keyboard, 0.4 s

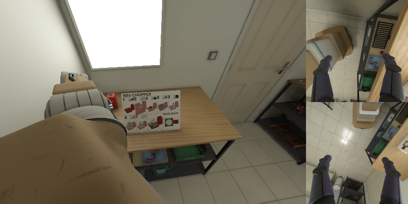R 411 163 11, 0 100 0, -54 0 84, 126, tips 0 -74 146, 0 74 147. L -260 661 216, 0 100 0, -30 0 95, 126, tips 0 75 146, 0 -74 147. Base. Head 57 40. Camera 722, 0 65 76, 100 0 0

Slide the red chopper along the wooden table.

R> s1 B -10 56 -4.1
